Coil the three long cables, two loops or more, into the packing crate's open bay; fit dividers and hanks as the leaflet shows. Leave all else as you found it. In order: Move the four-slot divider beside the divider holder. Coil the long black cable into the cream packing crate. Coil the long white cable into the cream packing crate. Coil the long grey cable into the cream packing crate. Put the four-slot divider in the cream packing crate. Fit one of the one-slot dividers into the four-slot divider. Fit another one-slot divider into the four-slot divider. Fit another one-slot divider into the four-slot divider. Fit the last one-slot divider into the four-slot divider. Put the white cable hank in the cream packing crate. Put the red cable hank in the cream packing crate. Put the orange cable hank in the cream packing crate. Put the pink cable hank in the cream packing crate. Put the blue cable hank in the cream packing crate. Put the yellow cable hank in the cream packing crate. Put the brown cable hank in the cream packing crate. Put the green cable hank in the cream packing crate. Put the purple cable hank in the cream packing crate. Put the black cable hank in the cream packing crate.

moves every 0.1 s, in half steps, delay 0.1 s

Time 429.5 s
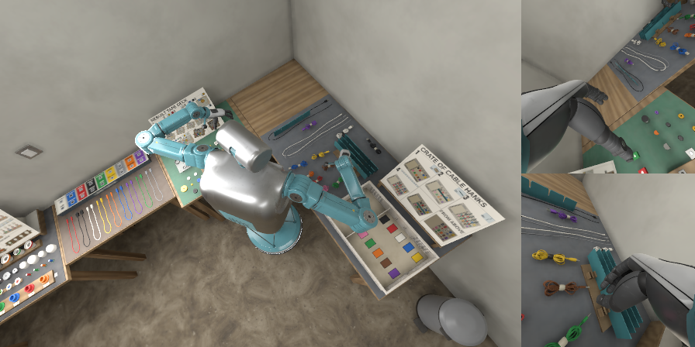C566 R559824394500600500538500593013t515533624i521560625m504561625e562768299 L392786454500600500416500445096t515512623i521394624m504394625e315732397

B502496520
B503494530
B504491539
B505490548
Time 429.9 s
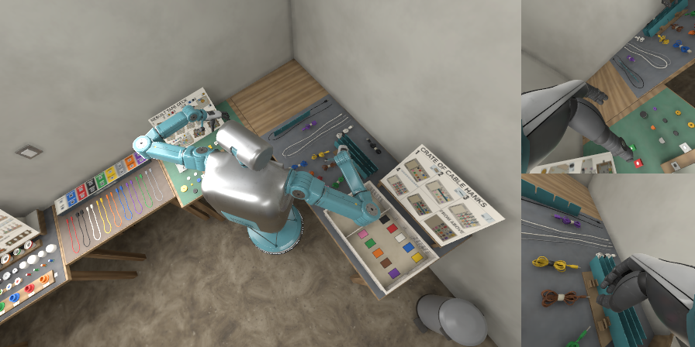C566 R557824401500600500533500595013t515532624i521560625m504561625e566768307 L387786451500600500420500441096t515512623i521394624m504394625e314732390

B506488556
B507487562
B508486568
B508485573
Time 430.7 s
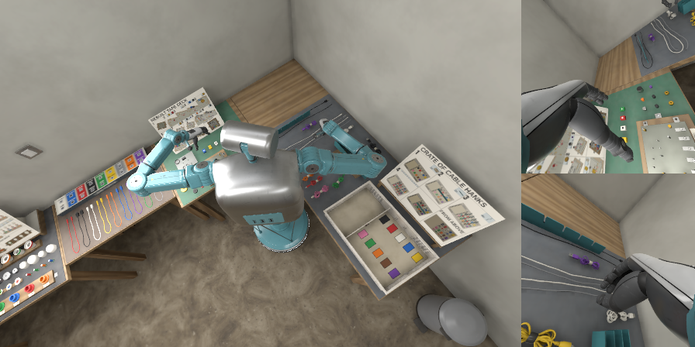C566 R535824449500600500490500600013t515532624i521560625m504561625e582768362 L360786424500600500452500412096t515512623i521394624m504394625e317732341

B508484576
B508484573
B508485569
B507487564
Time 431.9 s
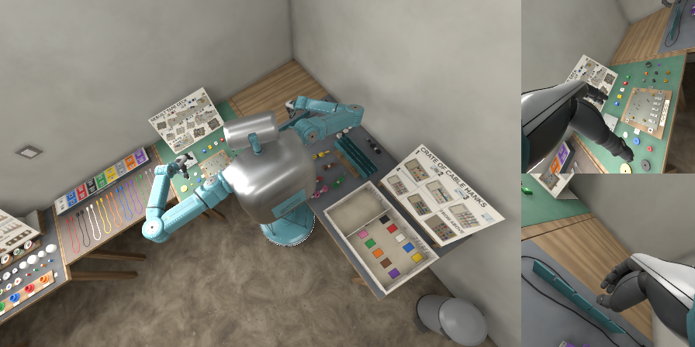C566 R491824485500600500447500585013t515532624i521560625m504561625e570768432 L346786384500600500496500400096t515512623i521394624m504394625e347732289

R500518500 B500500500
R502534500
R502544500
R502544500
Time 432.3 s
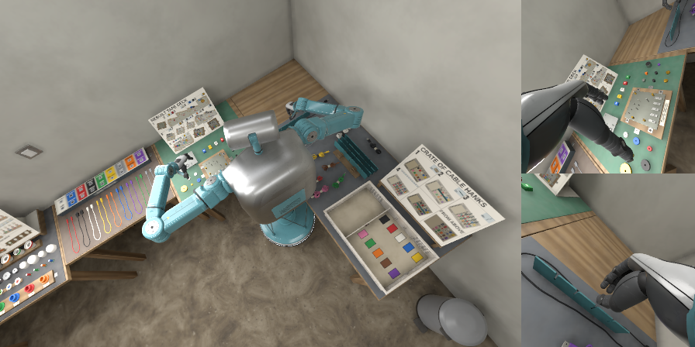C566 R492828485500600500447500585013t515532624i521560625m504561625e570770431 L346786384500600500496500400096t515512623i521394624m504394625e347732289

R502536500
R502526500500502500500
hold
R500504500
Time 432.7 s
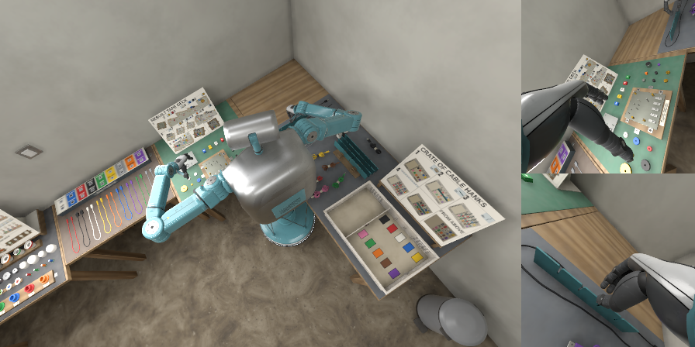C566 R492835485500600500447500585013t515532624i521560625m504561625e568775429 L346786384500600500496500400096t515512623i521394624m504394625e347732289

hold
hold
R500516500
R500532502
R500534502
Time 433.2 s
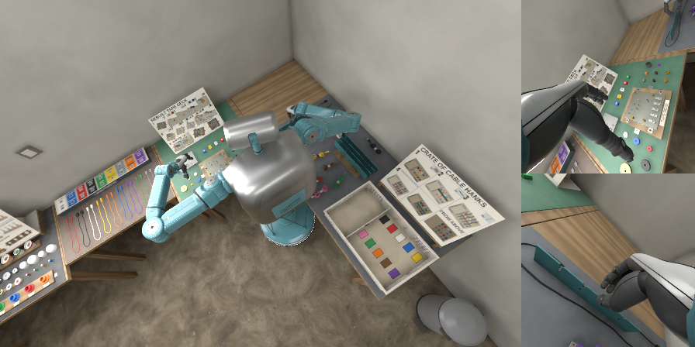C566 R492838485500600500448501585013t515532624i521560625m504561625e568776429 L346786384500600500496500400096t515512623i521394624m504394625e347732289

R500528500
R500524500
R500520500
R500512500
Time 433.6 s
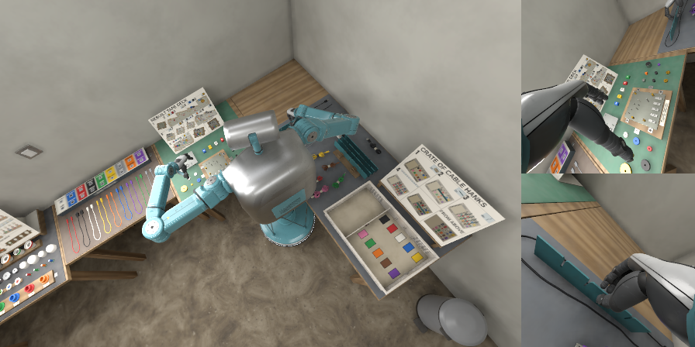C566 R492844485500600500447501585013t515532624i521560625m504561625e566780427 L346786384500600500496500400096t515512623i521394624m504394625e347732289

hold
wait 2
Rt500505500i500495500m500495500
hold
Ri500495500m500495500
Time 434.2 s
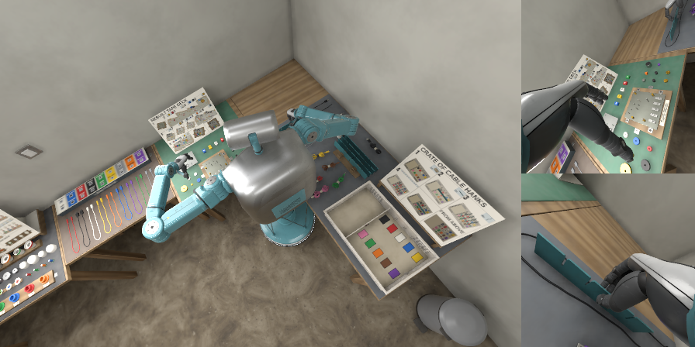C566 R492845485500600500447500585013t515533624i521560625m504561625e566781427 L346786384500600500496500400096t515512623i521394624m504394625e347732289

Rt500504500i500495500m500495500
Rt500504500i500495500m500495500
Rt500504500m500495500
Rt500503499i500497499m500499499
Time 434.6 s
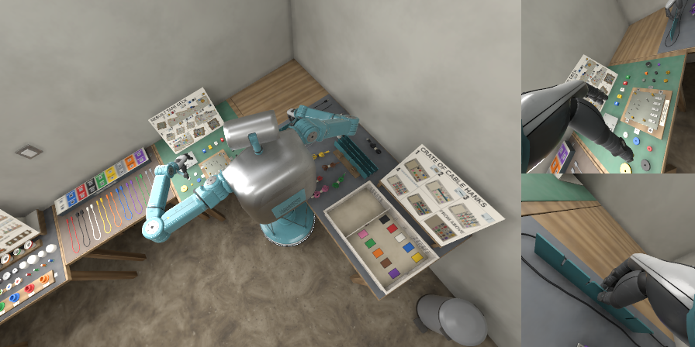C566 R492845485500600500447500585001t515538625i521554626m504554626e566781427 L346786384500600500496500400096t515512623i521394624m504394625e347732289

Rt501510496i499494497m500498498
Rt501516494i499491496m500497497
Ri499491496m500496498
Ri499490496m501494498
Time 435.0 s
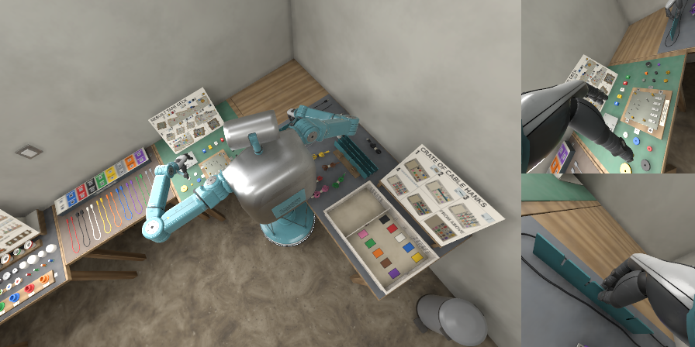C566 R492845485500600500447500585000t515539624i521553625m504553625e566781427 L346786384500600500496500400096t515512623i521394624m504394625e347732289

hold
hold
R500482500m500495497
R500462500
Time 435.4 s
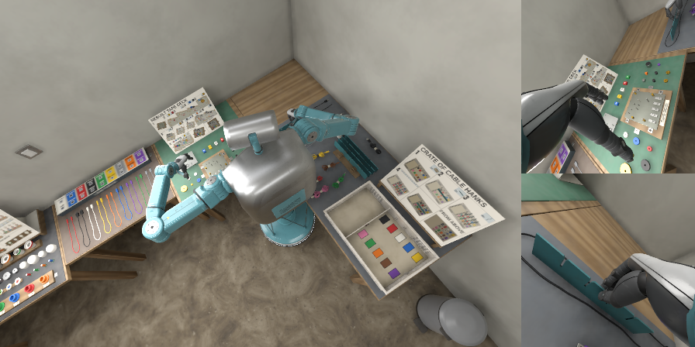C566 R492845485500600500447500585000t515540624i521552625m505553626e566781427 L346786384500600500496500400096t515512623i521394624m504394625e347732289

R500442500
R502428500
R510416493500498500500
R517414483500494500500
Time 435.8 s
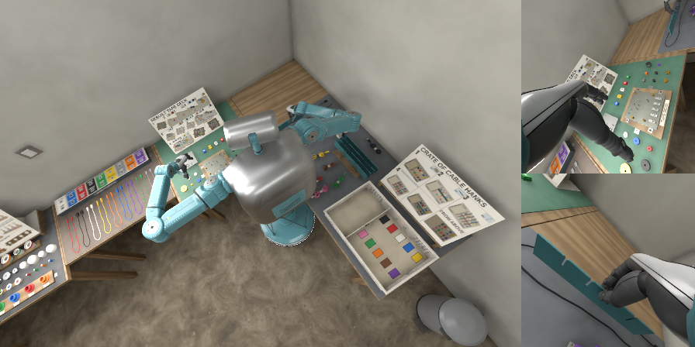C566 R492835485500600500448500585000t515540624i521552625m504553625e569774429 L346786384500600500496500400096t515512623i521394624m504394625e347732289

R528440466500484500500e534456467
R541472453498474500500e530502424
R552488448498470500500e527522400
R562492437500464500500e524508390
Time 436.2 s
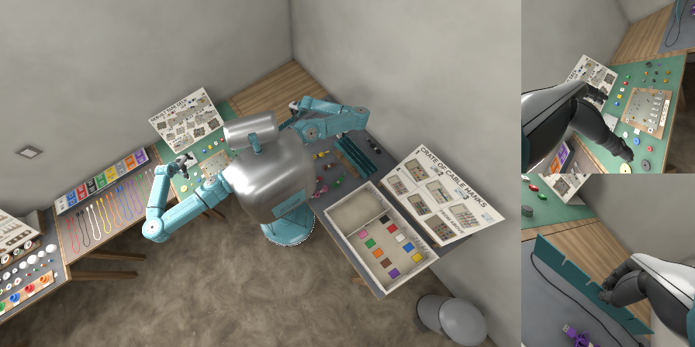C566 R497821480500600500441500580000t515540624i521552625m504553625e576766423 L346786384500600500496500400096t515512623i521394624m504394625e347732289

R577494422500454498500e514512369
R588492411500450498500e495526354
R590494409500448500500e475540357
R588496409500446500500e459546381
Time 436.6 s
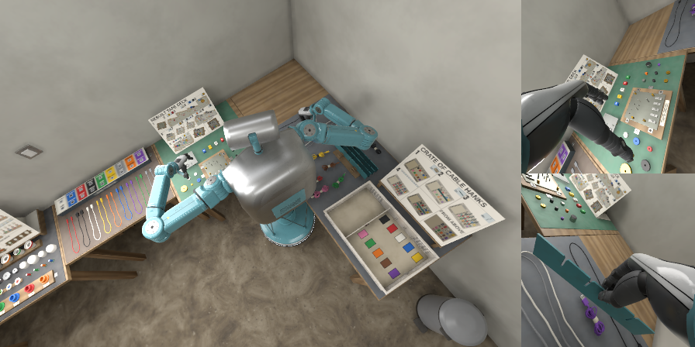C566 R514818463501600500417500556000t515540624i521552625m504553625e579769395 L346786384500600500496500400096t515512623i521394624m504394625e347732288

R586498409498448500500e449550405
R584500410498448500500e447548430
R584502410498448500500e464522446
R582502412498450500500e487486455
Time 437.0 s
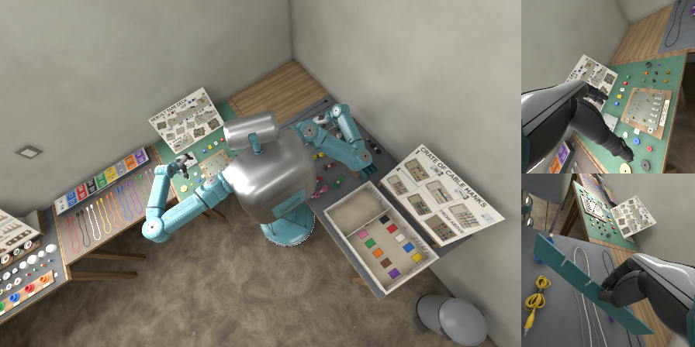C566 R530817446500600501403500526000t515540624i521552625m504553625e569779373 L346786384500600500496500400096t515512623i521394624m504394625e347732288

R582504414496450498500
R582504414496450498500
R580504414498452500500t502515494
R578506416498452500500
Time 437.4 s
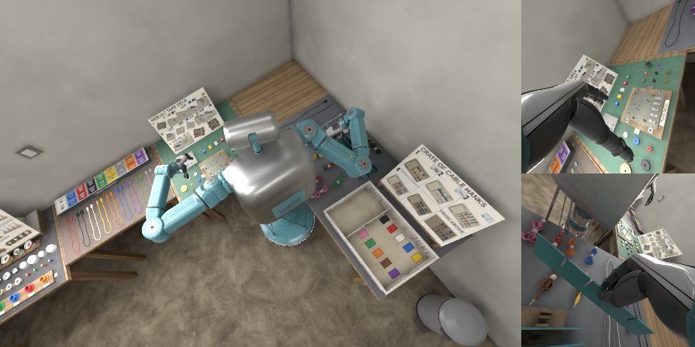C566 R550818426500600501401500485000t515540624i521552625m504553625e568773363 L346786384500600500496500400096t515512623i521394624m504394625e347732288

R576508418498452498500
R565522429498460498500
R546544450498474500500
R526558472498486500500
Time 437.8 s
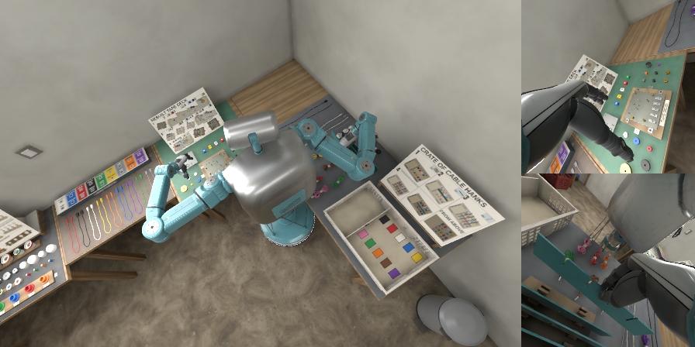C566 R566819409500600501411500454000t515540624i521553625m504553625e567766357 L346786384500600500496500400096t515512623i521394624m504394625e347732289

R511560487
R502556496
R498550500
R500536500
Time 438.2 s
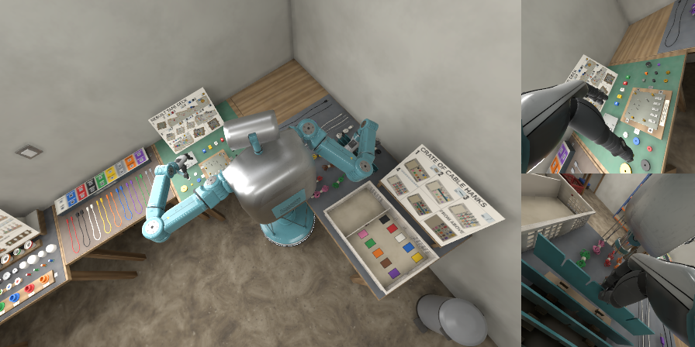C566 R569832405499600501414499448000t515540624i521553625m504553625e566769358 L346786384500600500496500400096t515512623i521394624m504394625e347732289

R500518500
hold
hold
hold
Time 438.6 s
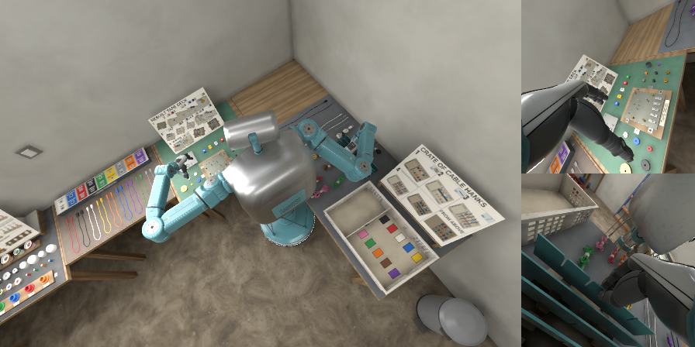C566 R569836405499600501414500448000t515540624i521553625m504553625e566771358 L346786384500600500496500400096t515512623i521394624m504394625e347732289

R500502500498498500500
R498504500494496502500
R498504502494496502500
R498504502496498502500
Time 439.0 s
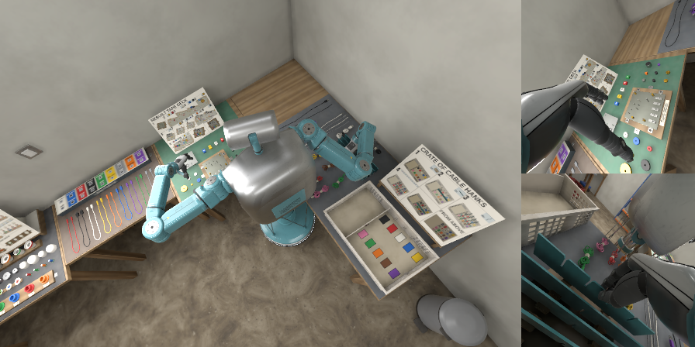C566 R569837405498600498415498447000t515540624i521553625m504553625e566771360 L346786384500600500496500400096t515512623i521394624m504394625e347732289

hold
hold
hold
R500500502
R500502502498498500500
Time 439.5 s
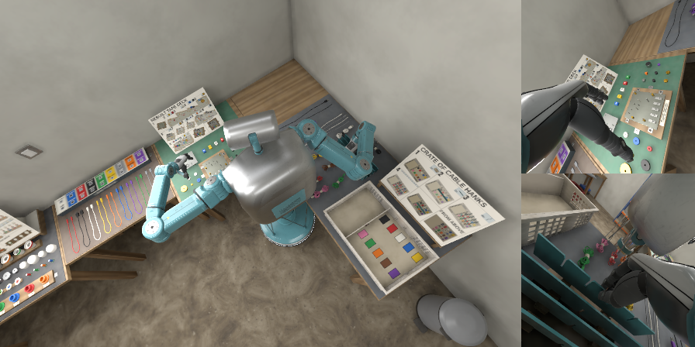C566 R569837406498600497416496446000t515540624i521553625m504553625e567772361 L346786384500600500496500400096t515512623i521394624m504394625e347732289

R500504500
R500508500
R500510500
R500510500
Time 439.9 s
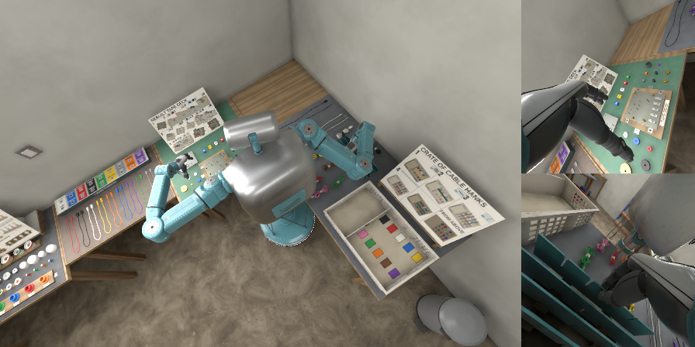C566 R569839406498600496416496446000t515540624i521553625m504553625e567772361 L346786384500600500496500400096t515512623i521394624m504394625e347732289

R500510500
R500512500
R500510500
R500510500
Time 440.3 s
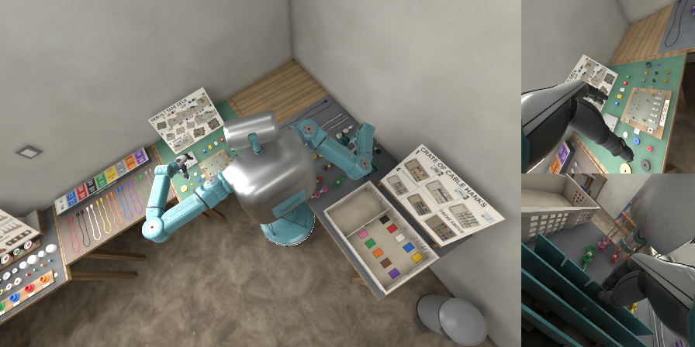C566 R569841406498600496416496446000t515540624i521553625m504553625e567773362 L346786384500600500496500400096t515512623i521394624m504394625e347732289

R500508500
R500506500
hold
hold
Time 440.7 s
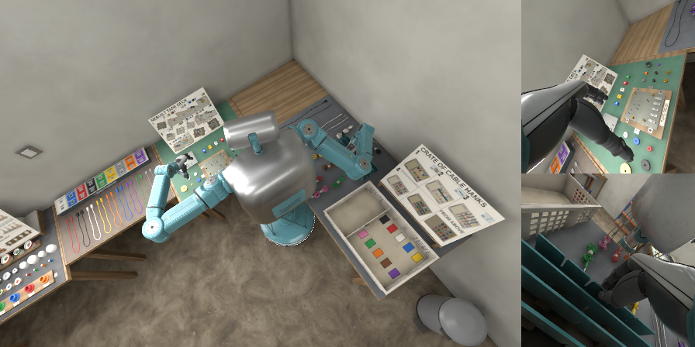C566 R569843406498600496416496446000t515540624i521553625m504553625e567774362 L346786384500600500496500400096t515512623i521394624m504394625e347732289

hold
Rt501507498i500495498m500498499
Rt499500500i500499500m500499500
Rt500499500i500501500m500501500
Rt500499500i500502500m500502500
Rt500499500i500502500m500503500
Rt500498500i500503500m500503500
R500494500t500495500i500506500m500506500
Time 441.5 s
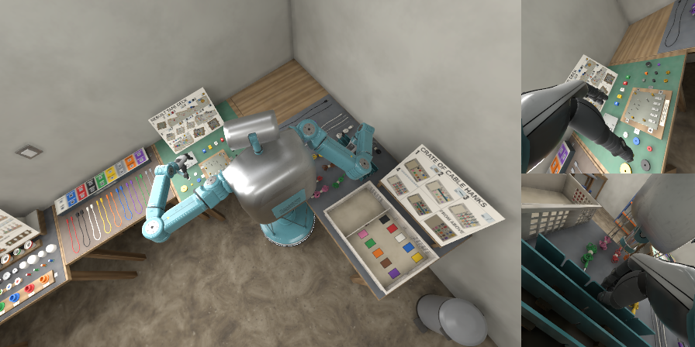C566 R569843406498600496416496446003t515538624i521555626m504555625e567774362 L346786384500600500496500400096t515512623i521394624m504394625e347732289

R498484500
R498466498t500497500
R500448500500502500500
R499428508500516500500
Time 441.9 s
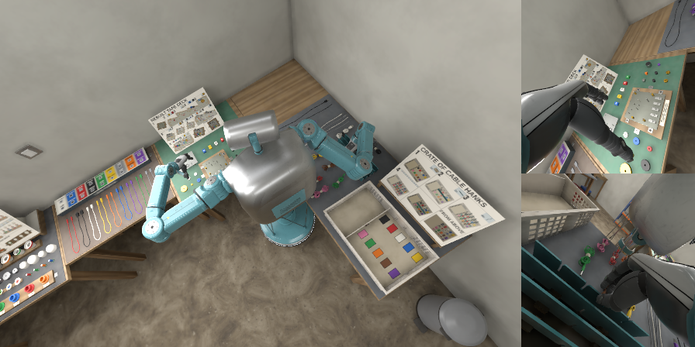C566 R569839406498600496416496446013t515533624i521561626m504561625e567772361 L346786384500600500496500400096t515512623i521394624m504394625e347732289

R497414518500532500500
R489418543500540500500
R483430563500542502500
R481448568500536502500
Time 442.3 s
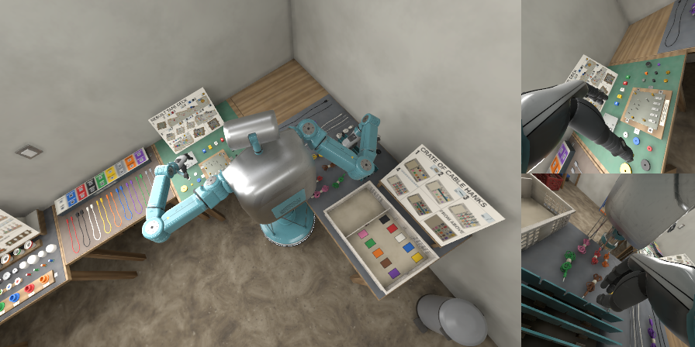C566 R567821412498600497406497466013t515533624i521561626m504561625e568768359 L346786384500600500496500400096t515512623i521394624m504394625e347732289

R484462555500528502500
R490480531500516500500
hold
R500500502
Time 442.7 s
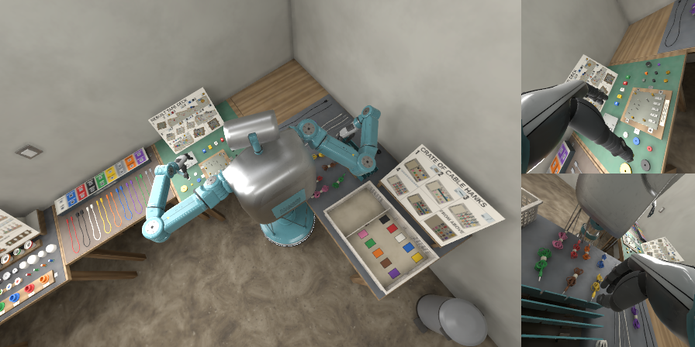C566 R564814421497600497402496482013t515533624i521561626m504561625e571768364 L346786384500600500496500400096t515512623i521394624m504394625e347732289

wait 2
Rt500495501i500506501m500497497
Rt499482503i498521503m501486485
Rt500467501i497535500m502481466
Rt500462498i495536497m501487458
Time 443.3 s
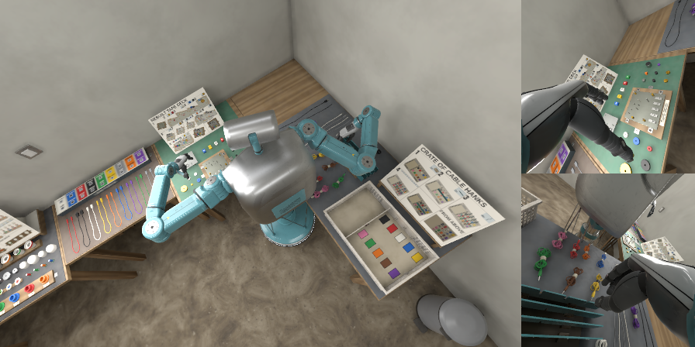C566 R564814421497600497402496483020t515527626i521569628m505555620e571769364 L346786384500600500496500400096t515512623i521394624m504394625e347732289

Rt501471496i496524495m501496469
hold
Rm500500495
Rm500501496
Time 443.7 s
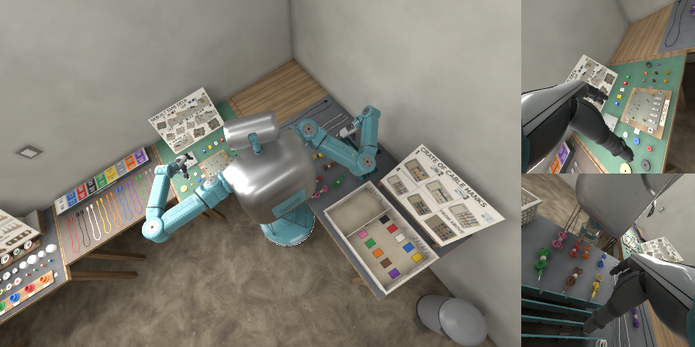C566 R564814421497600497402496483070t515489623i516605624m506542578e571769364 L346786384500600500496500400096t515512623i521394624m504394625e347732289

hold
hold
hold
R494500525500506498500t500504501i500490502
R486498553500512494500t500509501i500484501
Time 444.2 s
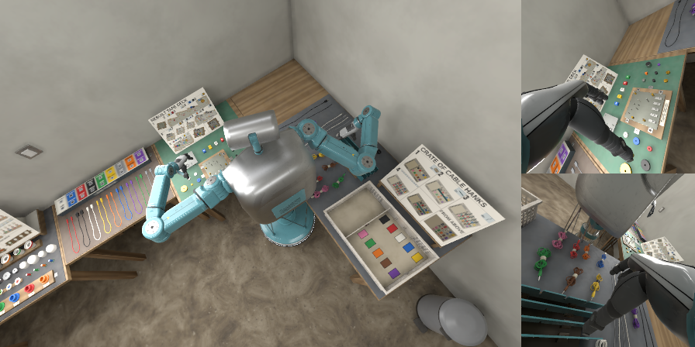C566 R564814421497600497402496483072t515488623i516605624m506543574e571769364 L346786384500600500496500400096t515512623i521394624m504394625e347732289

R478498584499518490500t500513501i500483496
R474498604501524488500t500512499i500487489
R472500616501526488500t499511494i500488483
R473502620501526488500t500512487i501490487
